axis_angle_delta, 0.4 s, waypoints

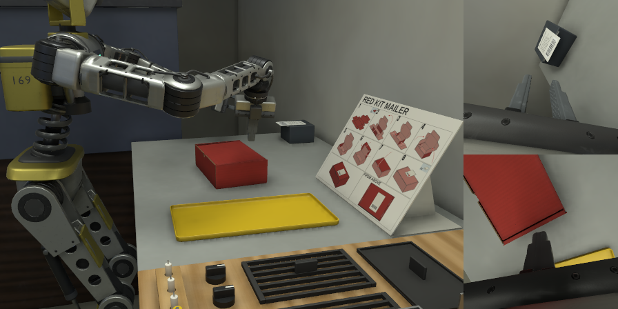R 536 -58 159, -4 27 -96, 99 -10 -7, 0. L 604 470 159, 92 16 -35, -31 -21 -93, 30. Base. Camera 294 -1261 465, 14 95 -28, 99 -15 -1

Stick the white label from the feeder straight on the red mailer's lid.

right position: 0.0 0.0 0.0; rotation: 0.55 0.56 0.62 0.1
left position: 0.0 0.1 0.0
base: 1.3 -0.1 -6.8
